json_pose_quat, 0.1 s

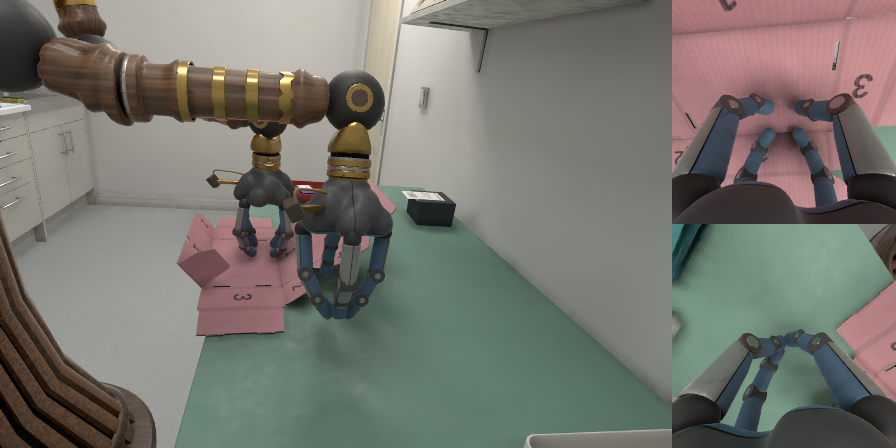R 683 -314 953, -1 -22 -98, -1 98 -22, 127, tips 0 -8 178, 13 0 180, 0 139 161, -13 1 180. L 566 43 881, 0 0 -100, -70 71 0, 47, tips 0 33 179, 33 0 179, -1 -34 179, -33 0 179. Base. Camera 586 -800 1266, 15 92 -36, 99 -13 9
{"right": {"position": [0.683, -0.314, 0.953], "rotation": [0.005, 0.006, -0.994, 0.111], "gripper": 0.127, "thumb": [0.000, -0.008, 0.178], "index": [0.013, 0.000, 0.180], "middle": [0.000, 0.139, 0.161], "ring": [-0.013, 0.001, 0.180]}, "left": {"position": [0.566, 0.043, 0.881], "rotation": [0.001, 0.381, -0.925, 0.000], "gripper": 0.047, "thumb": [0.000, 0.033, 0.179], "index": [0.033, 0.000, 0.179], "middle": [-0.001, -0.034, 0.179], "ring": [-0.033, 0.000, 0.179]}, "base": [0.000, 0.000, 0.000]}

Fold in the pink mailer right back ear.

{"right": {"position": [0.694, -0.303, 0.920], "rotation": [-0.005, 0.032, -0.994, 0.109], "thumb": [0.000, -0.007, 0.177], "index": [0.007, 0.000, 0.177], "middle": [0.000, 0.140, 0.160], "ring": [-0.008, 0.000, 0.177]}, "left": {"position": [0.562, 0.044, 0.865], "gripper": 0.056, "thumb": [0.000, 0.037, 0.181], "index": [0.042, 0.000, 0.183], "middle": [-0.004, -0.039, 0.182], "ring": [-0.036, -0.001, 0.181]}}
